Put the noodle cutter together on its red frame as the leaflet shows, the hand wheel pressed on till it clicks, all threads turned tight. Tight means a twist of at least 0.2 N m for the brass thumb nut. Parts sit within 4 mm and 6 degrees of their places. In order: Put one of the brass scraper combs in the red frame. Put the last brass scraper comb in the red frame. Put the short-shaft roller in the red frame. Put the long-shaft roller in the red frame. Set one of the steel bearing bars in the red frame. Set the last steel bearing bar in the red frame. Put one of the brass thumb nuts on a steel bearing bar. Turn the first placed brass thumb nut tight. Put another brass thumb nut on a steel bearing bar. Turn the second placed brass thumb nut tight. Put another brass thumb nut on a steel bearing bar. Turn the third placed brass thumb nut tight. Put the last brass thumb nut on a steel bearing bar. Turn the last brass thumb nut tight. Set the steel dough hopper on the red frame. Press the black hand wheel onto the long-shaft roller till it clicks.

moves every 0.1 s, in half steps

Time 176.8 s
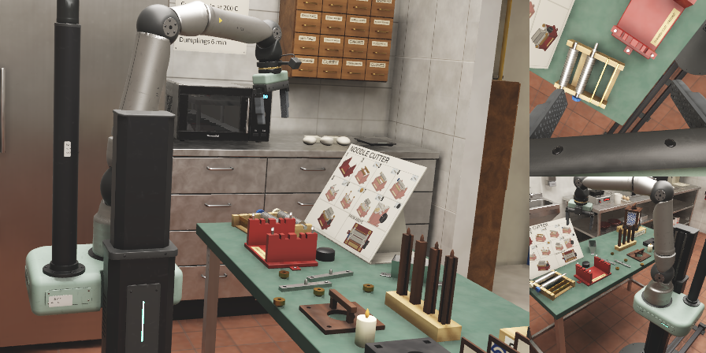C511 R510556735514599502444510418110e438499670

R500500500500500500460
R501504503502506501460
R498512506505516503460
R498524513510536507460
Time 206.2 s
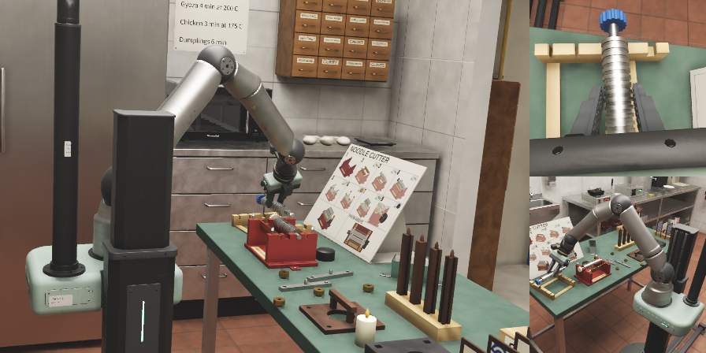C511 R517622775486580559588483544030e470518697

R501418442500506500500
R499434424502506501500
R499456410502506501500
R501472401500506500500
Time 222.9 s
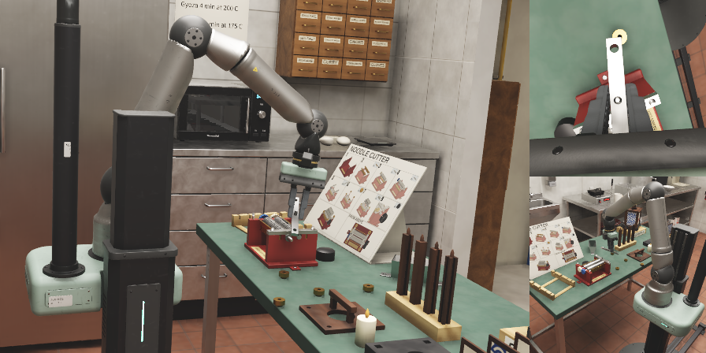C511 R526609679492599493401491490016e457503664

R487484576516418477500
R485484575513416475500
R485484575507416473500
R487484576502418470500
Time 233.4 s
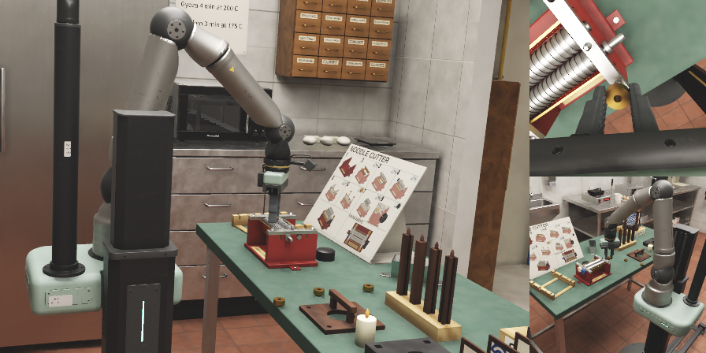C511 R513615687501600500480500402023e447500662

R500506500
R500510500
R500512500
R500510500
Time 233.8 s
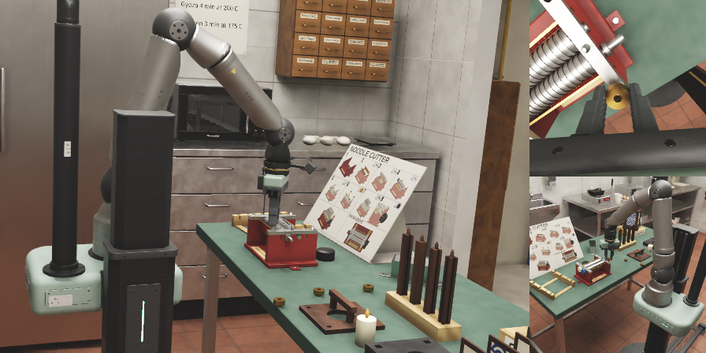C511 R513617687501600500480500402023e448500662

R500510500
R500512500
R500510500
R500500500
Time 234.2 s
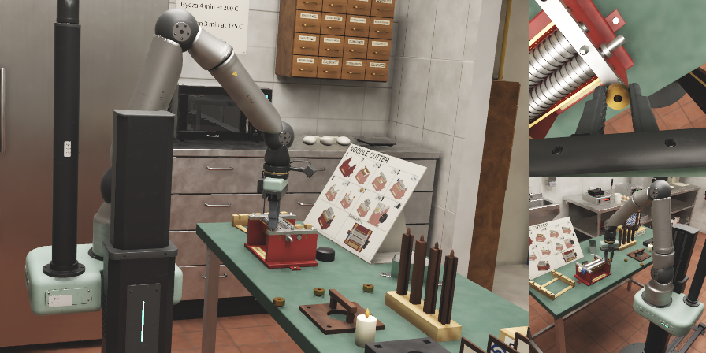C511 R513619687501600500480500402023e449500663

hold
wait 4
R500500500500508500500
R500500500500546500500
R501500498500588500500
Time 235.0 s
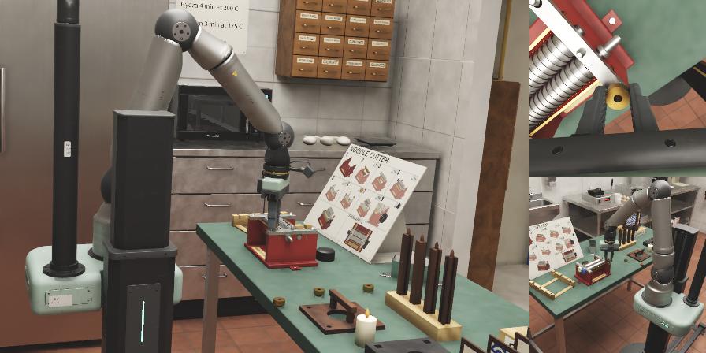C511 R513619687501600500465500406023e449500663

R501500498500606500500
R501500498500610500500
R500500500500612500500
R500500500500612500500
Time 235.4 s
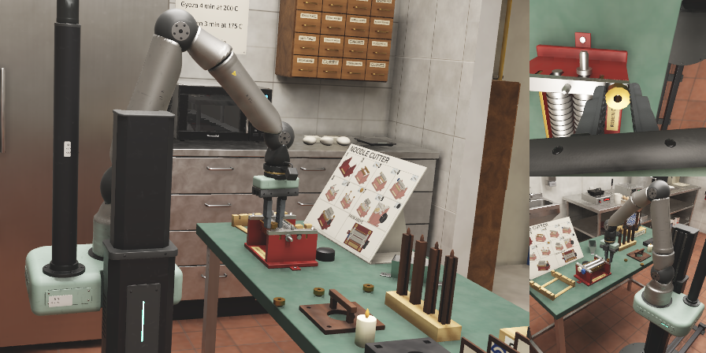C511 R513619687500600499407500463023e449500665

R500500500500610500500
R500500500500610500500
R500500500500612500500
R500500500500612500500
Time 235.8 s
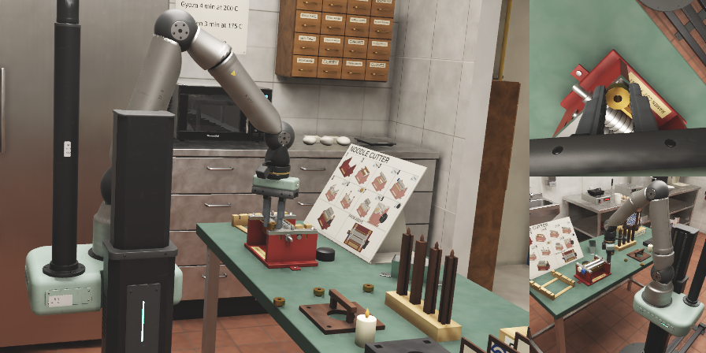C511 R513619687500600499411500546023e448500667

R500500500500610500500
R500500500500610500500e500500500
R500500500500610500500
R500500500500610500500
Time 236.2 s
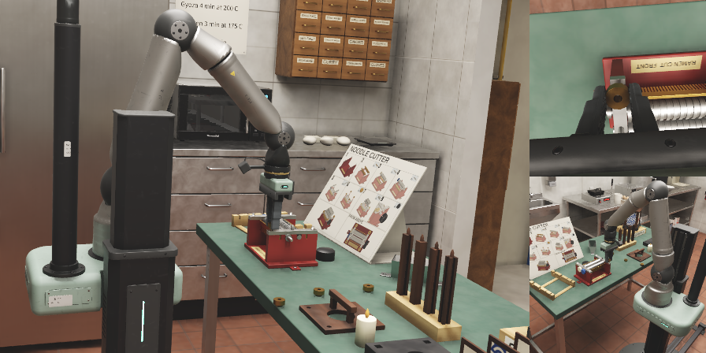C511 R513619687499600500476500597023e448500668

R500500500500612500500
R500500500500612500500
R500500500500610500500
R500500500500610500500
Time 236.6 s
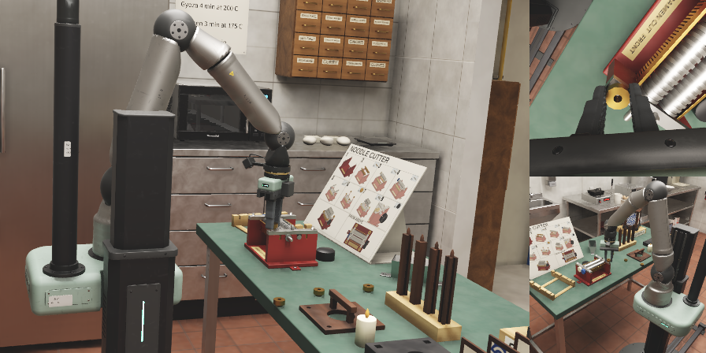C511 R513619687499600500549500587023e447501670

R500500500500610500500
R500500500500612500500
R500500500500612500500
R500500500500610500500e501500503
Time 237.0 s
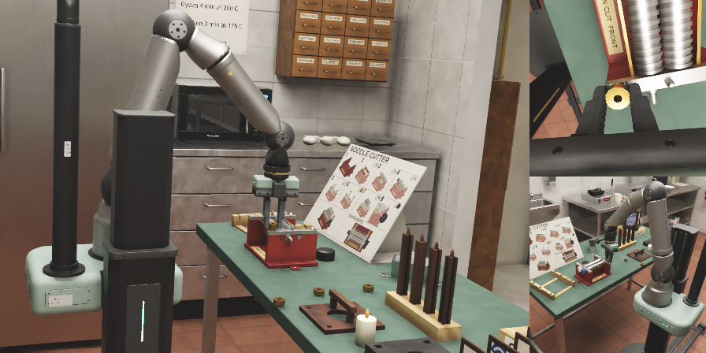C511 R513619687500600501598500521023e447501672

R500500500500610500500
R501500498500612500500
R501500498500612500500
R501500498500602500500
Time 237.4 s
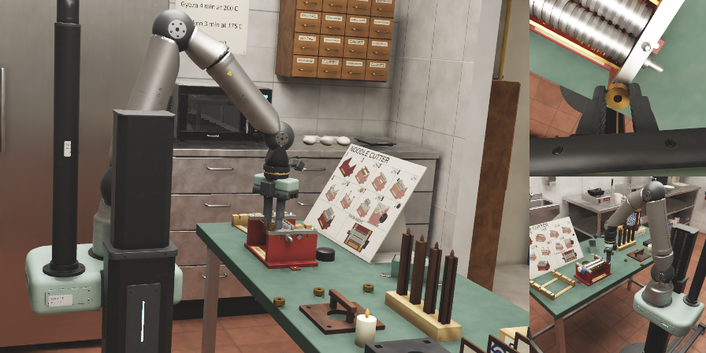C511 R513619687501600501573500432023e446501673

R500500500500562500500
R500500500500522500500
hold
hold
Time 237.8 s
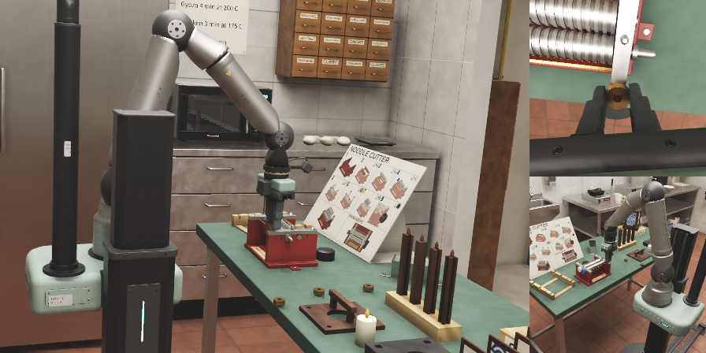C511 R513619687501600500551500414023e446501674

R500500500500452500512
R500500500499404502500
R498500499499388502500
R498500499500388500500
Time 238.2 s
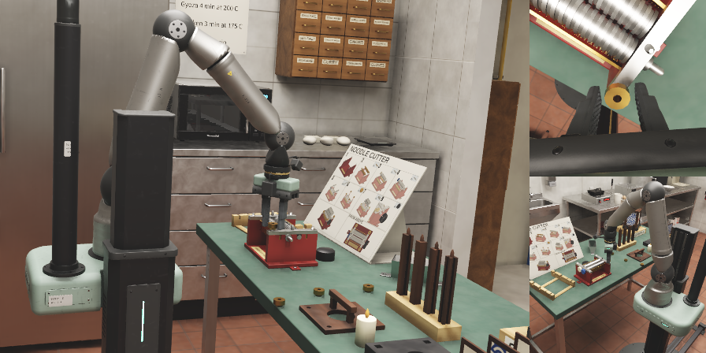C511 R513619687500600500590500456035e447501673

R498500499500388500500
R500500500499388502500e506500487
R500500500499388502500
R501500498500388500500
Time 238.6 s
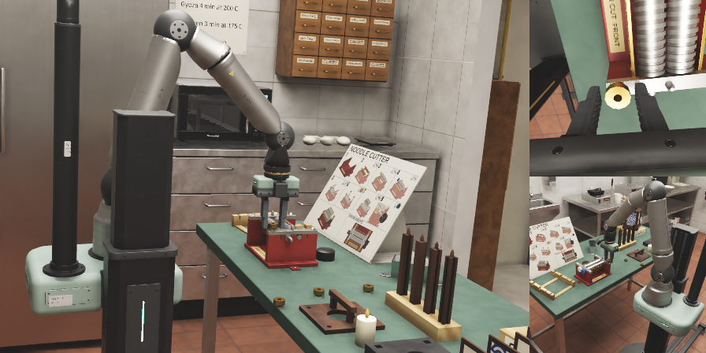C511 R513619687500600499592501540035e447501671

R500500500500388500500
R500500500500390500500
R500500500500390500500
R500500500500388500500
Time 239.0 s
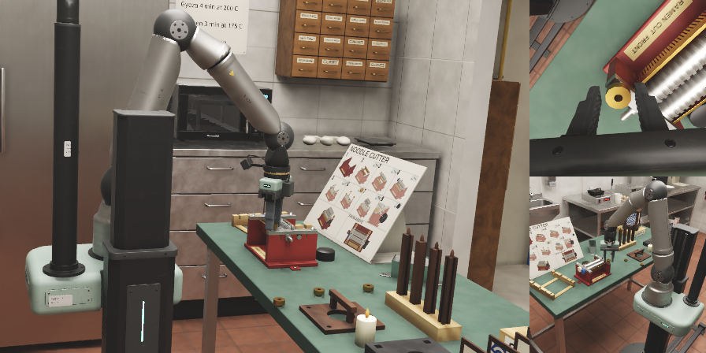C511 R513619687500600499530501595035e447500669

R500500500500388500500
R500500500500388500500
R500500500500388500500
R502500501499388502500
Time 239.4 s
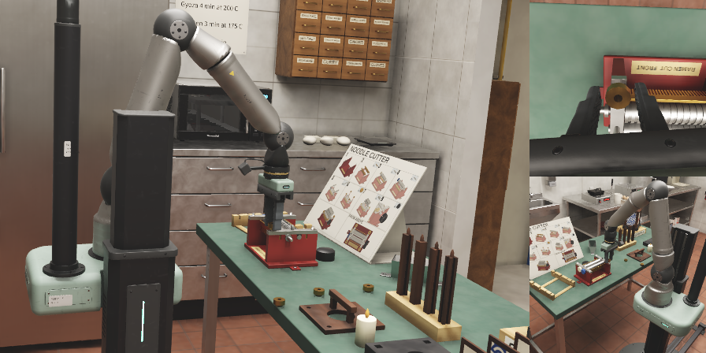C511 R513619687501600500447500585035e448500668

R500500500499388502500
R500500500500388500500e503500485
R500500500501388498500
R501500498500388500500
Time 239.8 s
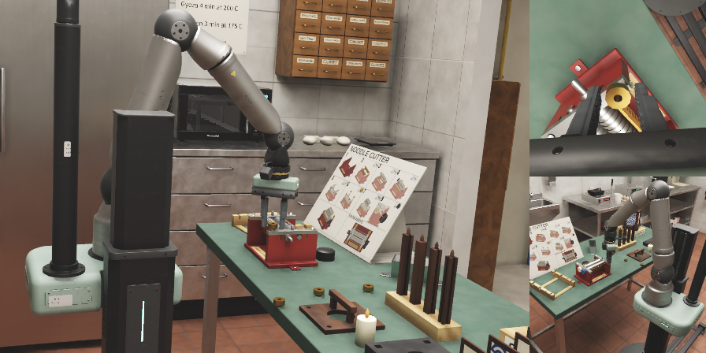C511 R513619687501600500403500525035e448500665

R500500500500388500500
R500500500500396500500
R500500500500436500500
R500500500500480500465
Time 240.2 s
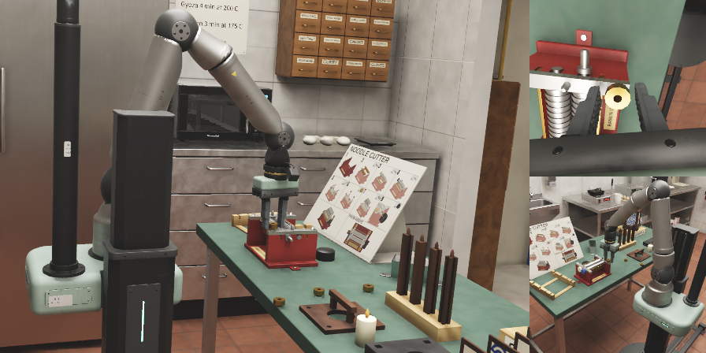C511 R513619687500600500415500447035e449500664

hold
R499500502500500500500
hold
R500500500500508500500
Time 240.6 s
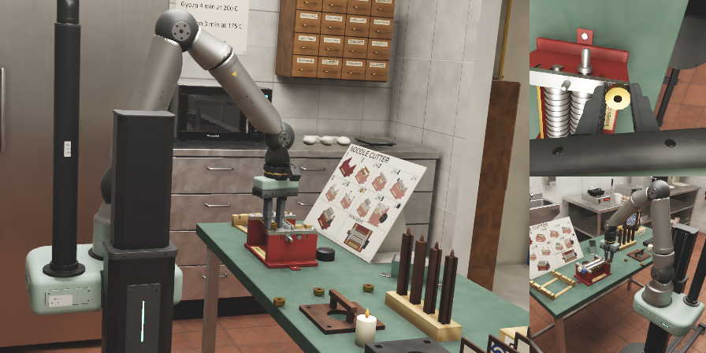C511 R513619687500600500416500446024e449500664

R500500500500548500500
R500500500500590500500
R500500500500610500500
R500500500500612500500
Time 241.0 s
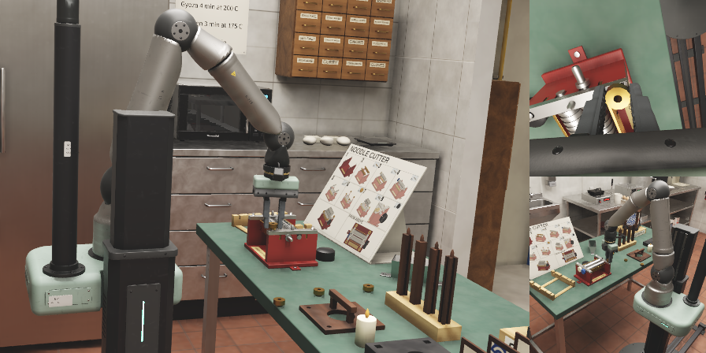C511 R513619687500600500400500501024e448500666

R502500501500612500500
R502500501500612500500
R500500500500612500500
R500500500500614500500e500500500
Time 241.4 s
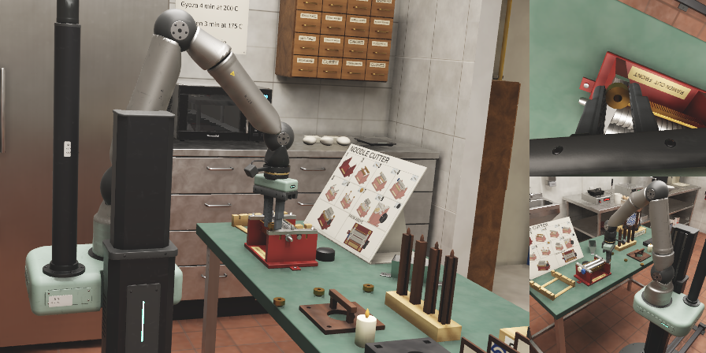C511 R513619687500600500436500576023e448500668

R500500500500614500500
R501500498500612500500
R501500498500612500500
R501500498500612500500
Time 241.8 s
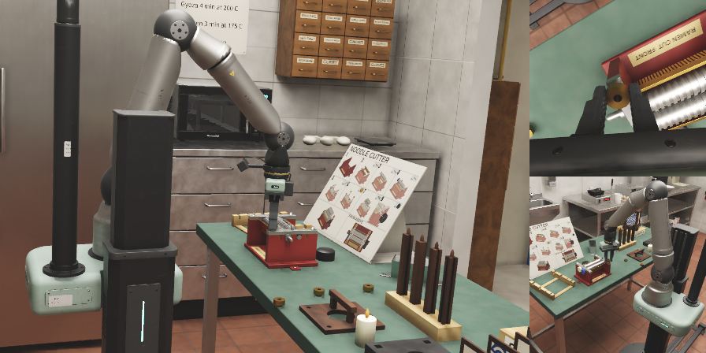C511 R513619687500600500517500599023e448500669

R501500498500612500500
R501500498500614500500
R501500498500612500500
R501500498500612500500
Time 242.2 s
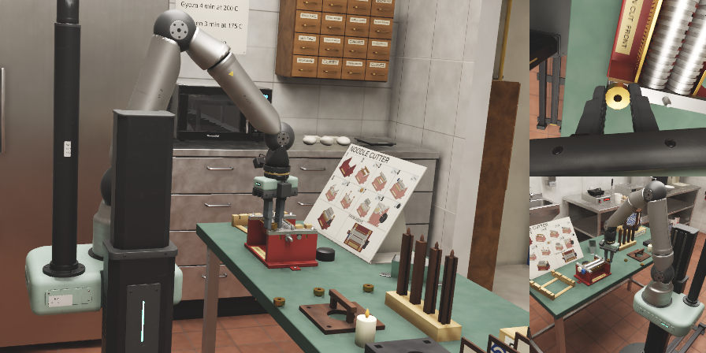C511 R513619687500600500586500551023e447501671

R501500498500612500500
R501500498500612500500
R501500498500612500500e501500503
R500500500500614500500
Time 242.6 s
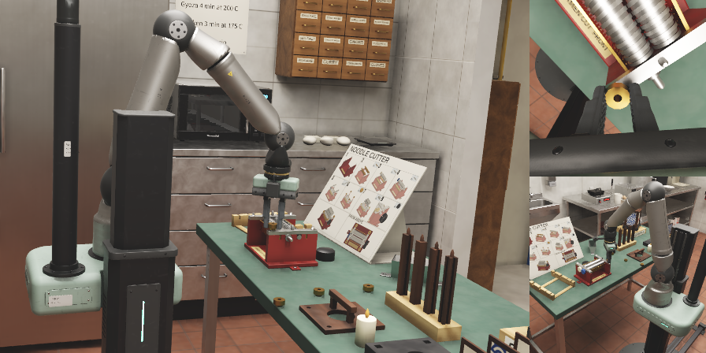C511 R513619687500600500598500478023e447501672

R500500500500614500500
R500500500500604500500
R500500500500564500500
R500500500500522500500
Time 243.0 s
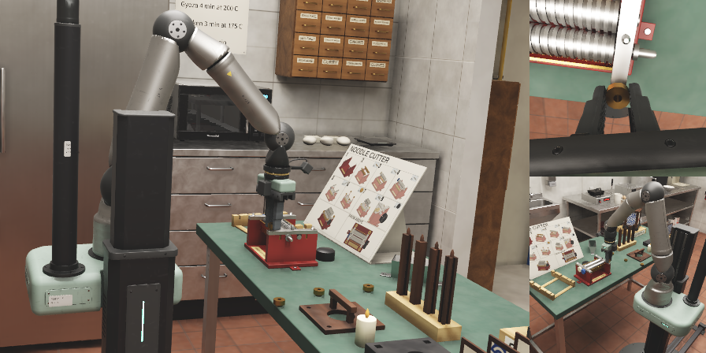C511 R513619687500600500550500414023e446501674

hold
hold
R500500500500452500512
R500500500500404500500
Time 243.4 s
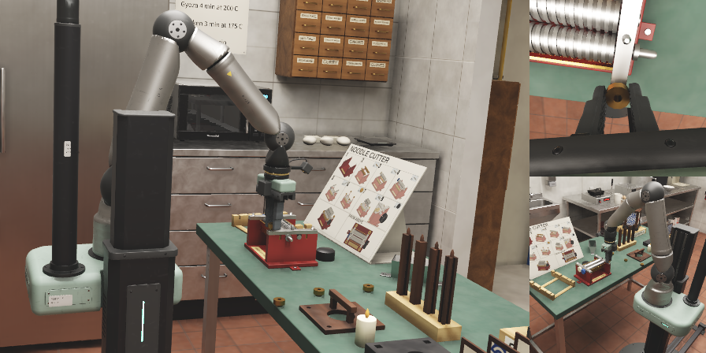C511 R513619687500600500562500421023e446501674

R500500500500388500500
R500500500500388500500
R500500500500388500500
R500500500500388500500
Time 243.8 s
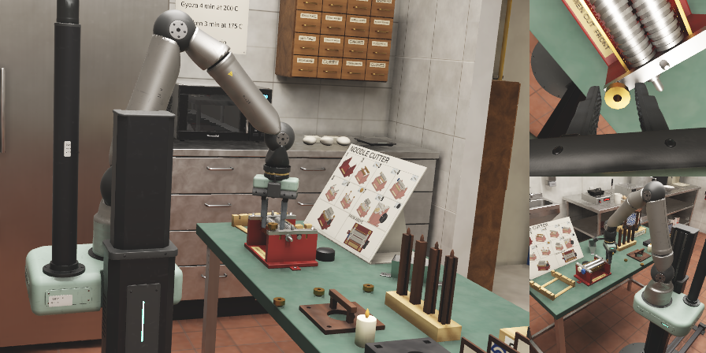C511 R513619687500600500600500495035e447501672

R501500498500388500500
R500500500500388500500
R500500500500388500500e505500486
R500500500500390500500
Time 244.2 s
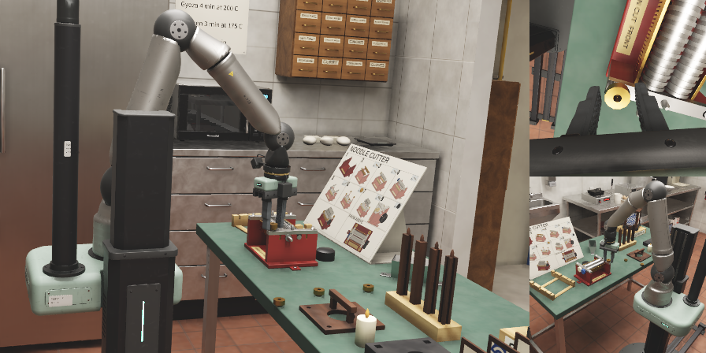C511 R513619687500600500568500573035e448501670

R501500498500390500500
R499500502500388500500
R500500500500388500500
R500500500500388500500
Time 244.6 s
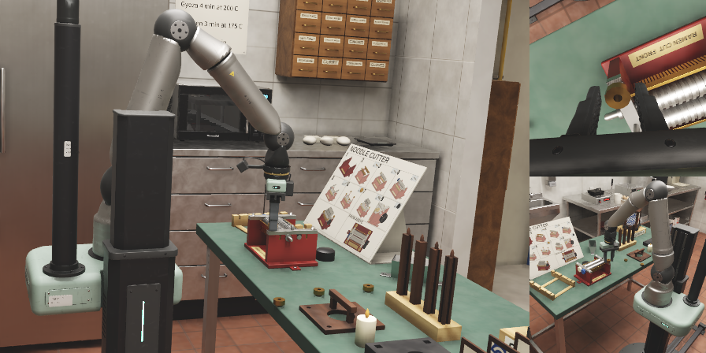C511 R513619687500600500489500599035e448500668

R500500500500388500500
R500500500500388500500
R500500500500388500500
R500500500498388499500
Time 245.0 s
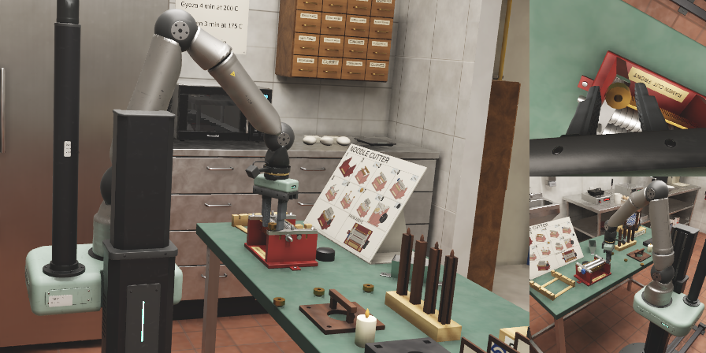C511 R513619687500600500417500556035e448500667

R500500500498388499500e504500488
R500500500500388500500
R501500498500390500500
R500500500500396500500
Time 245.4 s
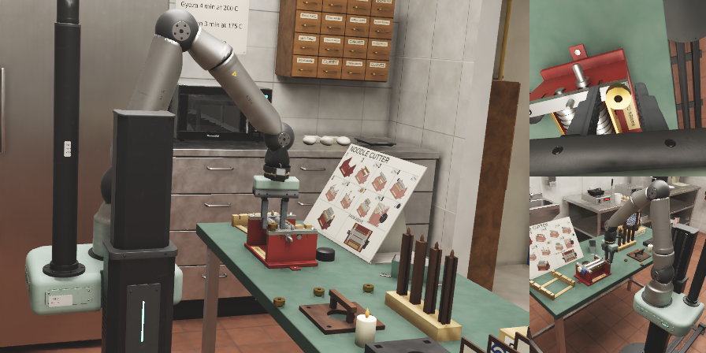C511 R513619687500600500403500474035e449500665

R500500500500436500500
R500500500500478500465
hold
hold
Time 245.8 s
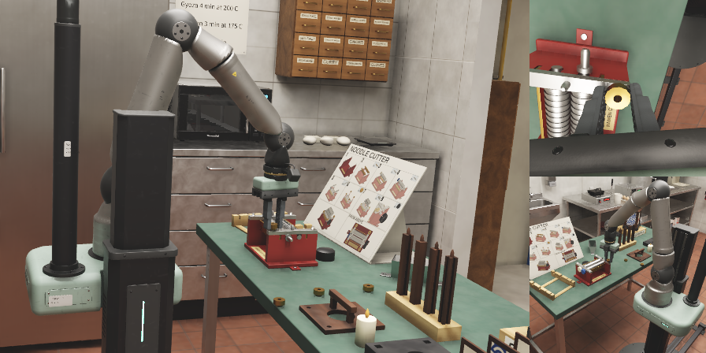C511 R513619687500600500415500447025e449500664

hold
R500500500500510500500
R500500500500548500500
R500500500500590500500
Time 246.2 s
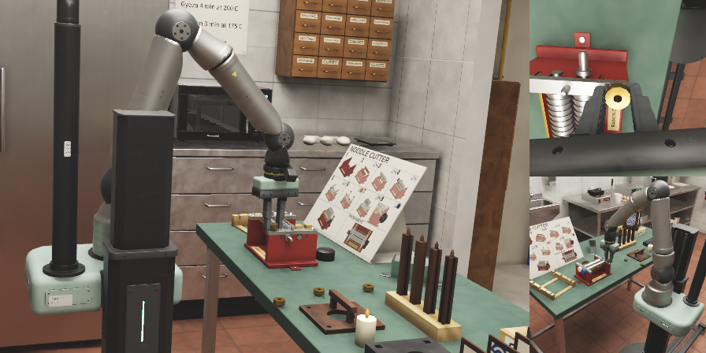C511 R513619687500600500408500462024e449500665

R500500500500610500500
R500500500500612500500
R500500500500612500500
R500500500500612500500
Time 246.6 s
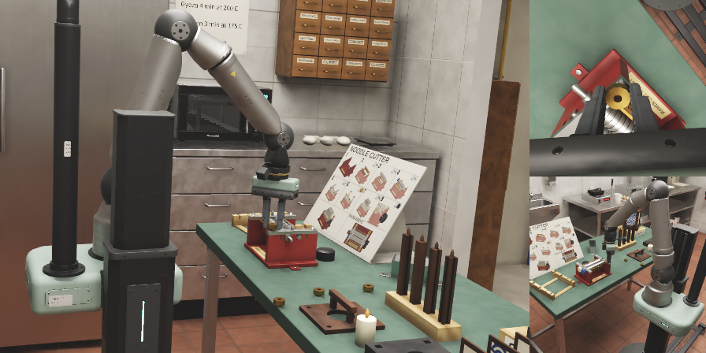C511 R513619687500600500410500544024e448500667

R500500500500612500500
R500500500500612500500e502500501
R500500500500612500500
R501500498500612500500
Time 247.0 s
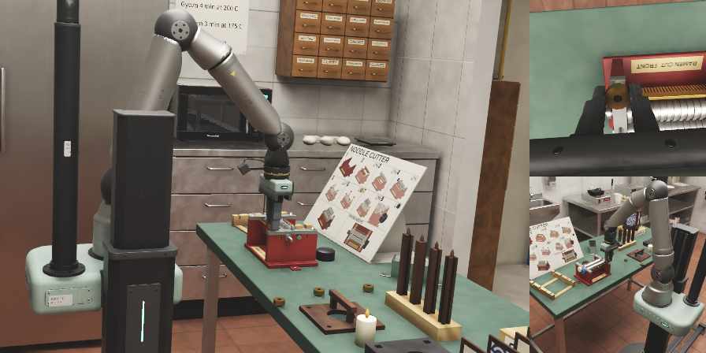C511 R513620687500600500475500597024e448500668

R501500498500612500500
R501500498500612500500
R501500498500612500500
R501500498500612500500
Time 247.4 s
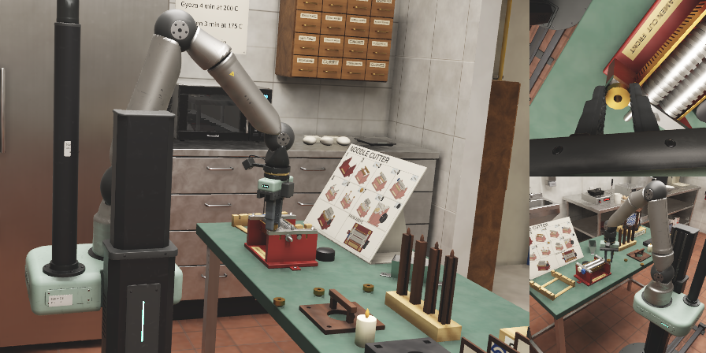C511 R513620687500600500558500582024e448500670

R500500500500612500500
R500500500500612500500
R500500500500612500500
R500500500500612500500e498502503
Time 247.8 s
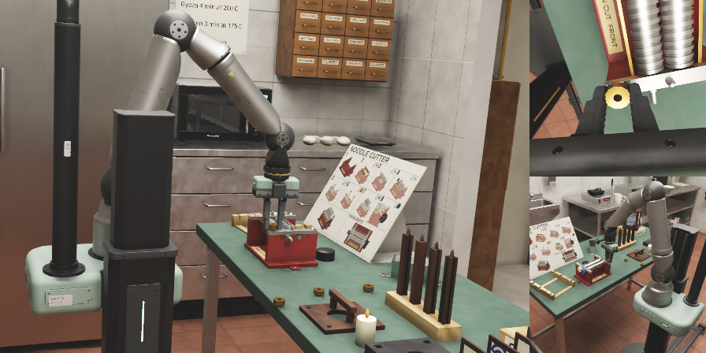C511 R513620687500600500598500520023e447501672

R500500500500612500500
R500500500500612500500
R500500500500612500500
R500500500500604500500
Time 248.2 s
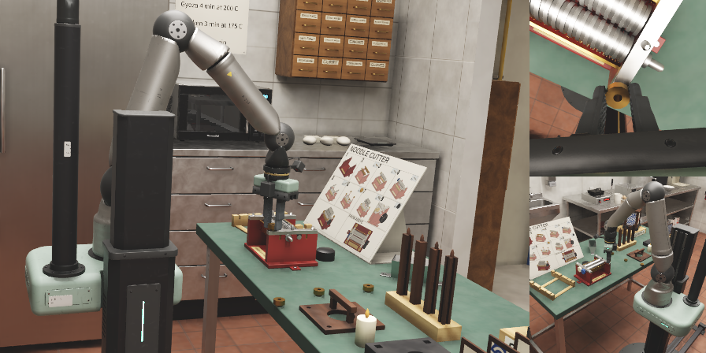C511 R513620687500600500572500430023e446501674

R500500500500564500500
hold
hold
R500500500500500500500
hold
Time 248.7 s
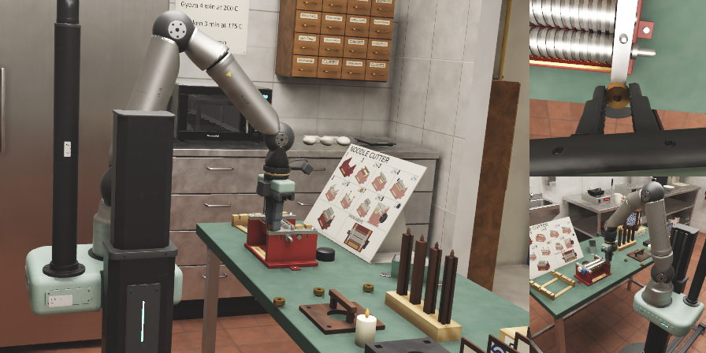C511 R513620687500600500549500413023e446501675

R500500500500492500512
R500500500500452500500
R500500500500408500500
R501500498500388500500
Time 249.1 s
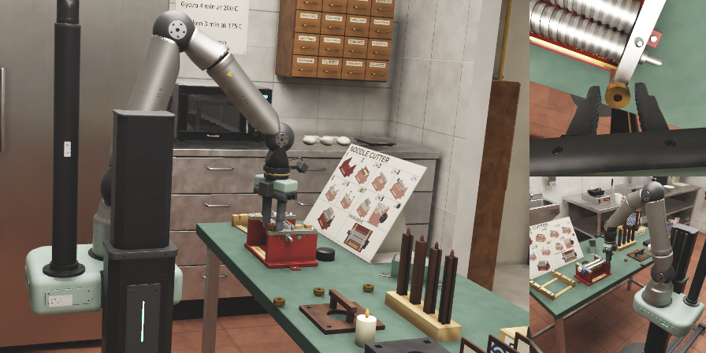C511 R513620687500600500570500429035e446501674

R500500500500386500500
R500500500500386500500e506498485
R500500500500386500500
R501500498500386500500
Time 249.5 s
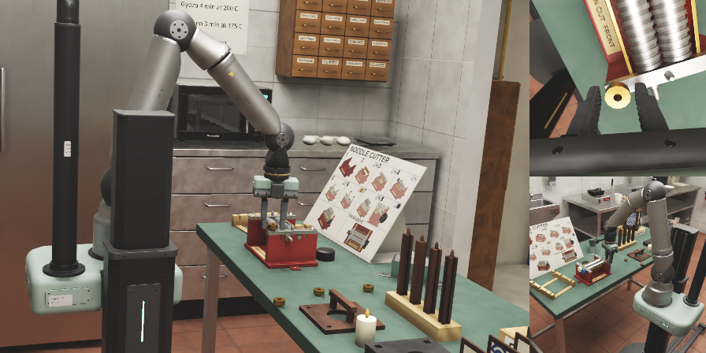C511 R513620687500600500600500508035e447501671

R499500502500386500500
R500500500500386500500
R500500500500386500500
R500500500500386500500
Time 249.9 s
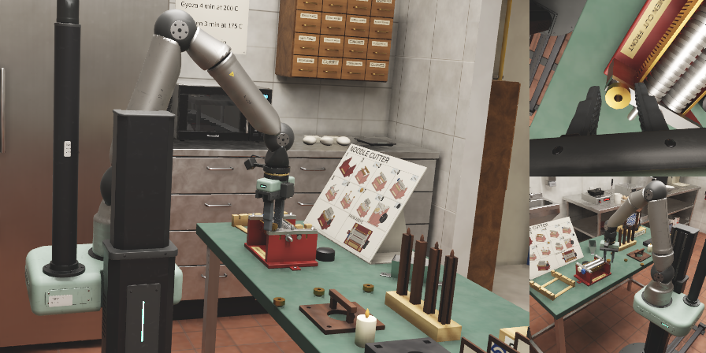C511 R513620687500600500548500588035e448501670

R500500500500386500500
R500500500500386500500
R500500500500386500500
R500500500500386500500
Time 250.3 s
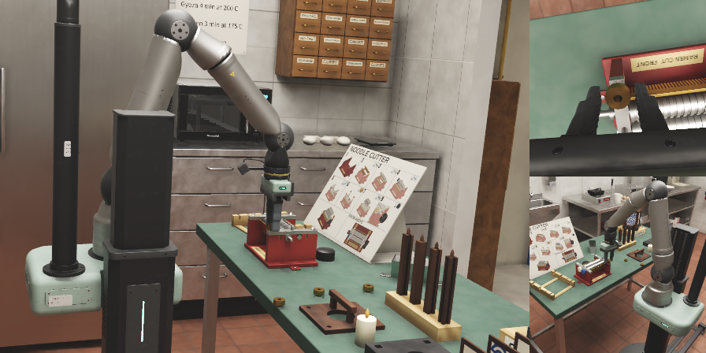C511 R513620687500600500463500593035e448500668

R500500500500386500500e505500486
R500500500500386500500
R501500498500394500500
R502500501500434500500
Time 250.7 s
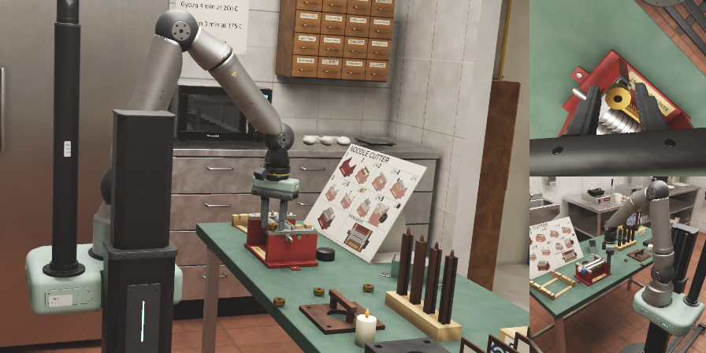C511 R513620687500600500409500541035e449500666

R500500500500478500465
hold
R500500500
hold
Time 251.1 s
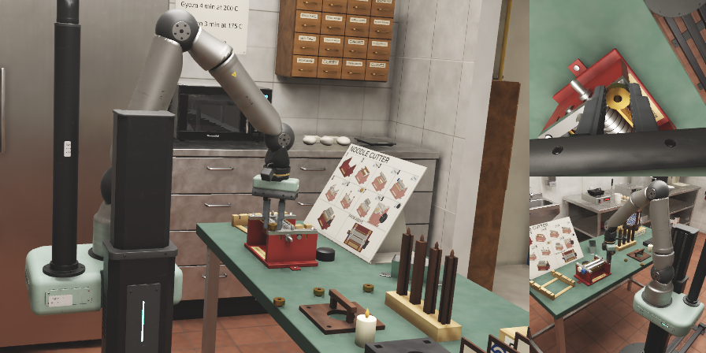C511 R513620687500600500403500523023e449500666

R500500500500508500500
R500500500500550500500
R500500500500592500500
R500500500500610500500
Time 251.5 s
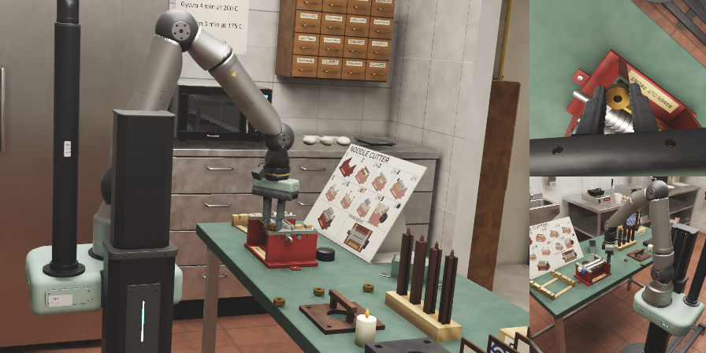C511 R513620687500600500418500557023e449500667

R500500500500614500500
R500500500500614500500
R500500500500614500500
R501500498500614500500
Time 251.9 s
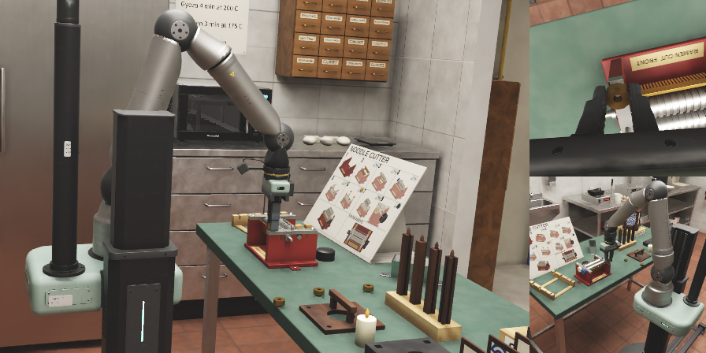C511 R513620687500600500491500600023e448500669

R501500498500616500500e501500503
R501500498500616500500
R501500498500614500500
R501500498500614500500
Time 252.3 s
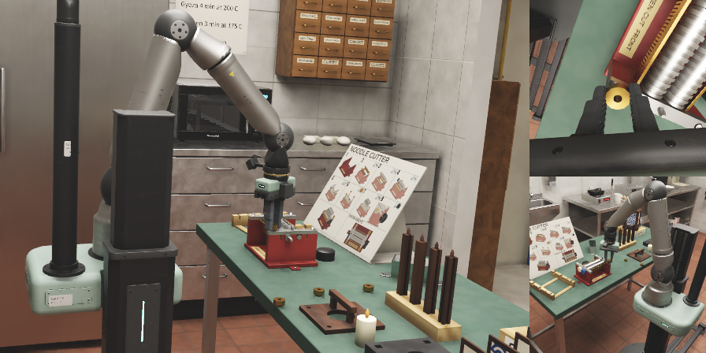C511 R513620687500600500564500577023e448500670

R501500498500614500500
R501500498500614500500
R501500498500614500500
R501500498500614500500
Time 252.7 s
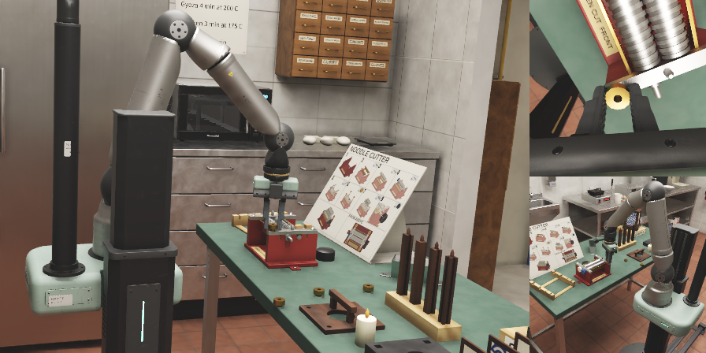C511 R513620687500600500600500500023e447501673

R501500498500616500500e498502503
R501500498500616500500
R501500498500606500500
R500500500500564500500
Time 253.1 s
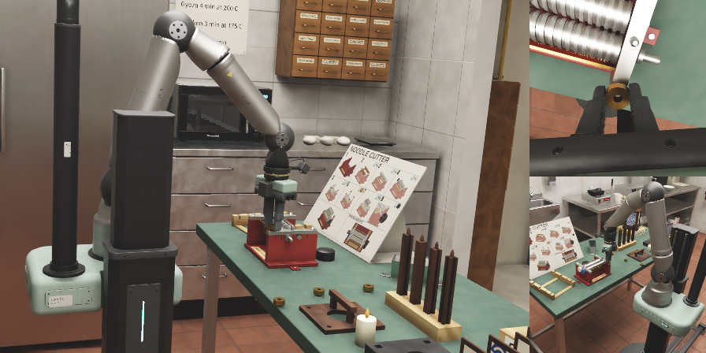C511 R513620687500600500557500418023e447501674

R500500500500522500500
hold
hold
R500500500500450500512
